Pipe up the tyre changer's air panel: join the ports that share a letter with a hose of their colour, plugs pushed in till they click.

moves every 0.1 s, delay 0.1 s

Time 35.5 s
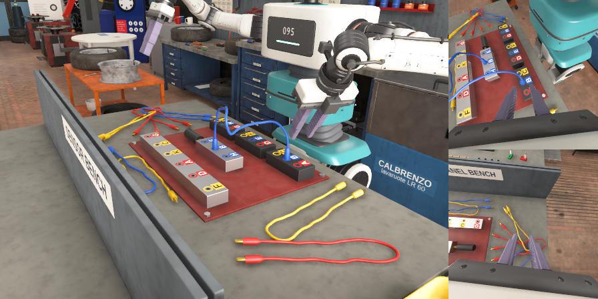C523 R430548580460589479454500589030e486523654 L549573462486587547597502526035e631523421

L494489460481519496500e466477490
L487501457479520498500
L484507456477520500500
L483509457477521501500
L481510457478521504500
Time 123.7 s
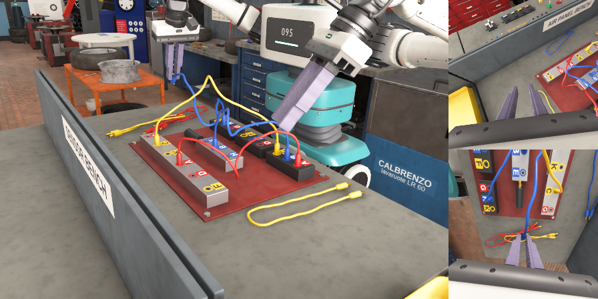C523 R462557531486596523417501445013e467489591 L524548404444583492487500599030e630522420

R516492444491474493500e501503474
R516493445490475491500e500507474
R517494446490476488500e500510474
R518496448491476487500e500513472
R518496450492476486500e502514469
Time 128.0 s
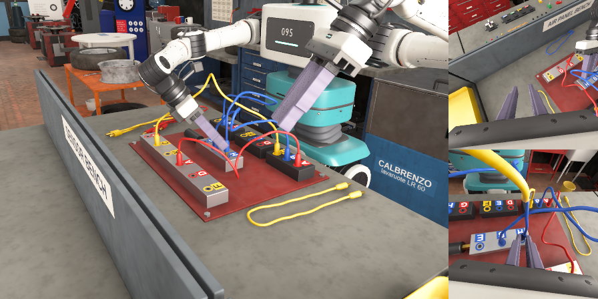C523 R500592479562578511524495403013e475534545 L524548404444583492487500599030e630522420

R500506500
hold
hold
hold
R500506500
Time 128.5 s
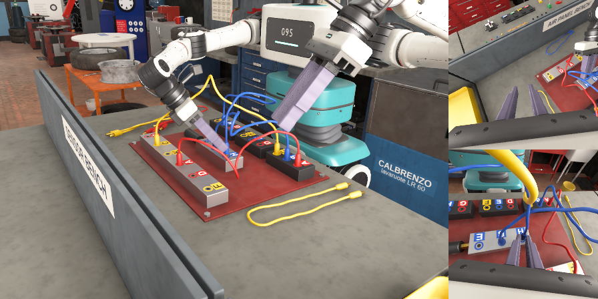C523 R500593479562577511524495403013e475535544 L524548404444583492487500599030e630523420

R500508500
R500513500500500502500
R500517501500500503500
R499519502500500504500
R498521501
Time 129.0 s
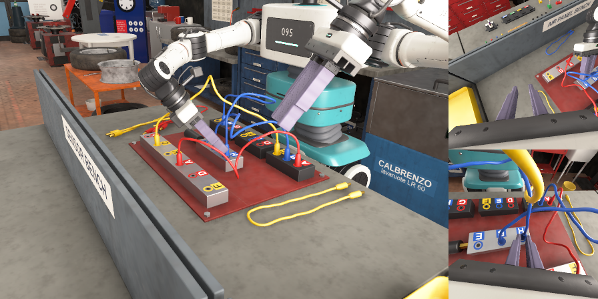C523 R501595479562577511524494403013e475536544 L524548404444582492487500599030e630522420

R499520501501500504500
R499517501
R499508500500500503500
R500499499500500501500
R500497499499500500500
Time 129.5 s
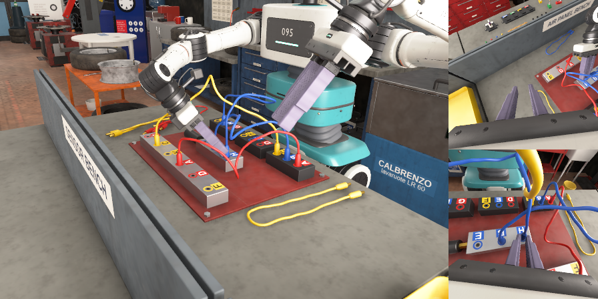C523 R500596479562578511524495403013e476536544 L525548404444583492487500599030e630523420

R500497499499500500500
hold
hold
R500497499499500500512
hold
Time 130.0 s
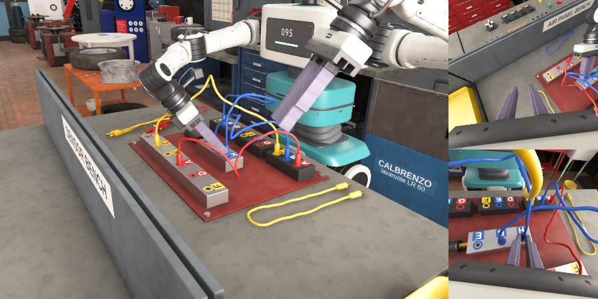C523 R500596479562578511524495403013e475536545 L524548404444583492487500599030e630523420

hold
hold
R499500500
R496495500
R492488499
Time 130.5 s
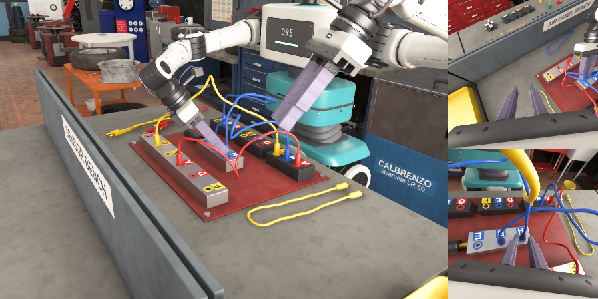C523 R500594479562578511524494403025e475535545 L524548404444583492487500599030e630523420

R486477498500499502500
R479467496499498506500
R471458495497496514500e505461493
R466454495495493521500e505453497
R463450495494491525500e507453499
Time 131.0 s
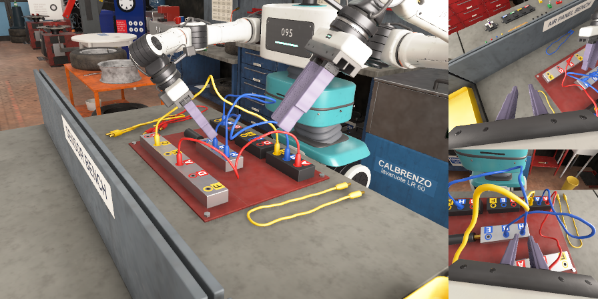C523 R489578477549587510529495405025e477519542 L524549404444583492487500599030e630523420

R462451493494491526500e511457500
R464464488492491526500e509464501
R466481482490490526500
R470500477488489525500
R473514473487488524500
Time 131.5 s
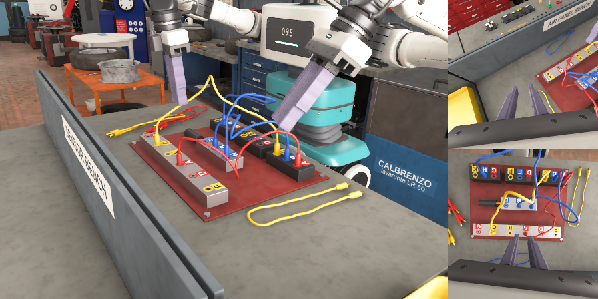C523 R469559470501600500548499412025e480503544 L524548404444583492487500599030e630522420

R474523471486486522500
R475528470484485521500
R476534470483484519500e483512517
R478539470483482516500e484517514
R480545470485480513500
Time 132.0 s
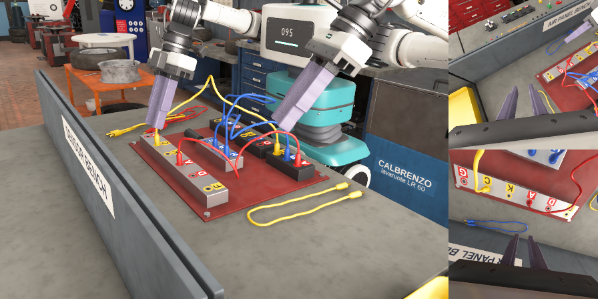C523 R457571456469591471568500427025e474506550 L524548404444583492487500599030e630522420

R482547472487480509500
R486543478491483505500
R490536484495486503500
R494526490497490502500
R496516495498495500500
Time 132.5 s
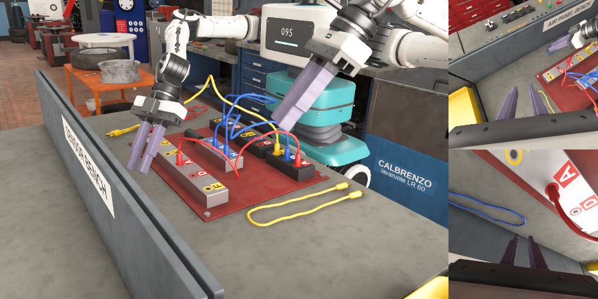C523 R448595442471577443589500455025e469525553 L524548404444583492487500599030e630522420

R498506498499498500500
R499502500
hold
hold
R500500500
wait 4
